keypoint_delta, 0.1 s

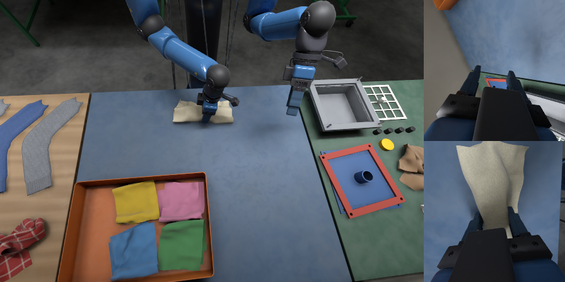R 10 681 407, -16 99 0, 1 0 100, 56. L 270 477 317, 0 82 -57, 35 54 77, 60. Base. Camera 704, 5 92 39, 100 -6 0

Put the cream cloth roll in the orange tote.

R500494500500501504500500495 B500500500
